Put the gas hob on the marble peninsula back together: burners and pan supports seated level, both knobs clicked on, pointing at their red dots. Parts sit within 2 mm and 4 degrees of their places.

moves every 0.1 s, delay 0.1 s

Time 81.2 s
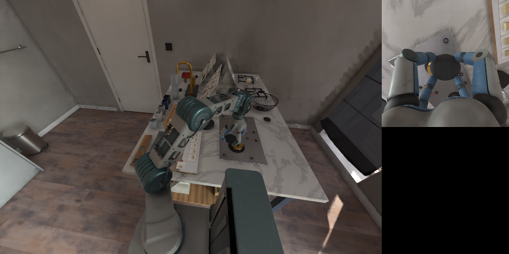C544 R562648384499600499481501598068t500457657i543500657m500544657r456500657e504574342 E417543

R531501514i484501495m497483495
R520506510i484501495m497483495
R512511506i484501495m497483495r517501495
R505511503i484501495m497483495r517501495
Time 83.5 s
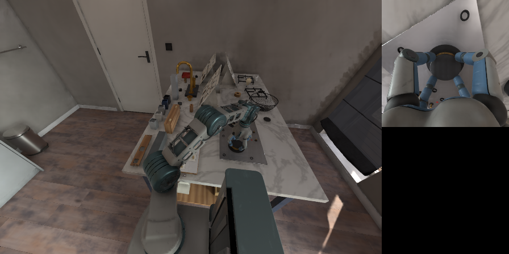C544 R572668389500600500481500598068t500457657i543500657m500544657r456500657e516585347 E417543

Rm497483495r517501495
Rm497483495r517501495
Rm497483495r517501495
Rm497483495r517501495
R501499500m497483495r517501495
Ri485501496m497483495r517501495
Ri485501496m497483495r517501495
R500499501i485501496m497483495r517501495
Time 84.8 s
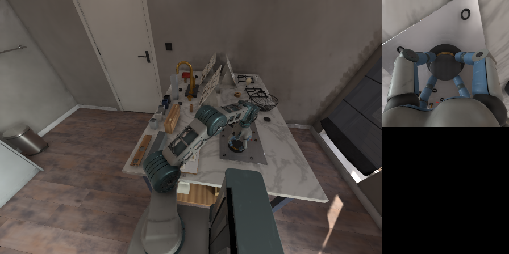C544 R573668389500600500481500598070t500456658i544500657m500545658r455500658e516585347 E417543

Rt500496500i504500500m500504500r496500500
Rt500493500i506500500m500506500r494500500
Rt500488500i512500500m500512500r488500500
Rt500491500i509500500m500509500r491500500
Rr494500500
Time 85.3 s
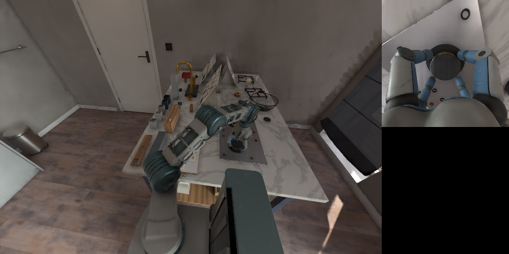C544 R573668389500600500481500598087t500447658i552500658m500552658r447500658e516585347 E417543

hold
hold
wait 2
R500494500t500505500i495500500m500495500r505500500
R500486500
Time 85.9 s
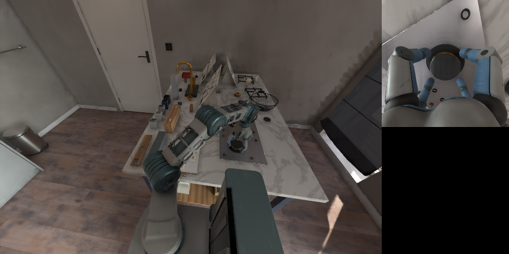C544 R572668389500600500481500598093t500444658i556500657m500556658r444500658e516585347 E417543

R498474499t500505500i495500500r505500500
R495464498t500501500i498500500m500498500r502500500
R486460495t500505499i493500499m500493499r507500499
R476463490t500501500i499500500m500499500r501500500
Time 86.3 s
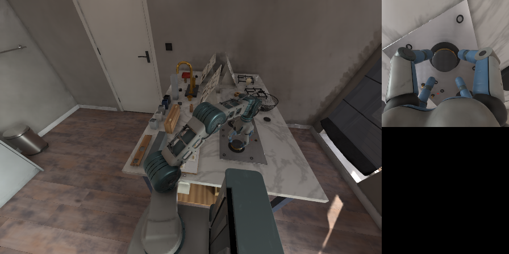C544 R571655388501600500481500598084t500449658i551500657m500552658r449500658e514581346 E417543

R462473484t500505499i494500499m500493499r507500499
R452485480t500500501i501500500m500501500r499500500
R445493478499501501500
R442498476m500502500
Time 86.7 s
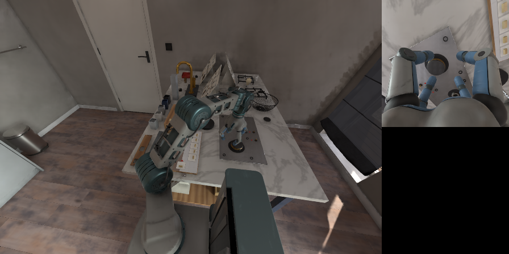C544 R551645380500600501481500598077t500452658i548500657m500548657r452500657e494567337 E417543

R441500475499501500500
R441500475
R441500476
R441500476499501501500
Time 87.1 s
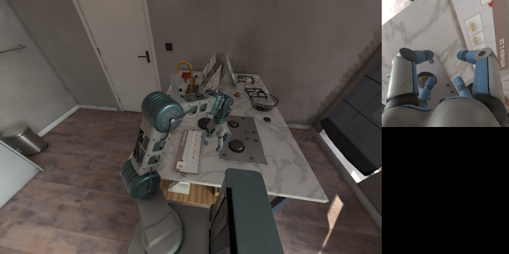C544 R528645371501600501482500598079t500451658i549500657m500549657r451500657e477560328 E417543

R441500476
R441500475
R442500476499501501500
R442500476
